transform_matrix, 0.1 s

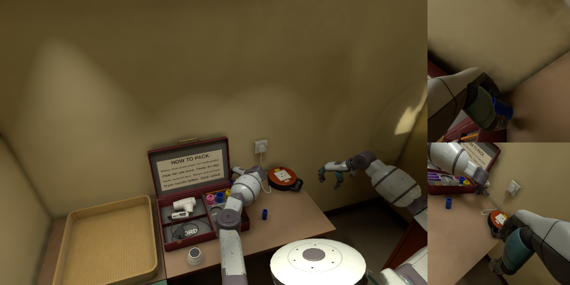R 709 -520 226, 1 0 -100, 90 44 1, 58, tips 22 19 153, 30 97 155, 5 97 155. L 1047 -70 51, 15 42 -90, -92 -26 -28, 52, tips 21 -22 153, 30 -94 154, 6 -94 155. Base. Camera -149 355 1249, 80 -21 -57, -27 -96 -3
right matrix: -0.435 0.900 0.011 0.709 0.900 0.435 0.000 -0.520 -0.005 0.010 -1.000 0.226; gripper: 0.058; thumb: 0.022 0.019 0.153; index: 0.030 0.097 0.155; middle: 0.005 0.097 0.155
left matrix: 0.350 -0.924 0.153 1.047 -0.870 -0.260 0.419 -0.070 -0.347 -0.279 -0.895 0.051; gripper: 0.052; thumb: 0.021 -0.022 0.153; index: 0.030 -0.094 0.154; middle: 0.006 -0.094 0.155
base: 0.000 0.000 0.000

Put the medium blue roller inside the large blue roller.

right matrix: -0.435 0.900 0.012 0.709 0.900 0.435 0.000 -0.520 -0.005 0.010 -1.000 0.226
left matrix: 0.350 -0.924 0.153 1.047 -0.870 -0.260 0.419 -0.070 -0.348 -0.279 -0.895 0.051; gripper: 0.047; thumb: 0.021 -0.027 0.153; index: 0.030 -0.091 0.154; middle: 0.006 -0.090 0.155
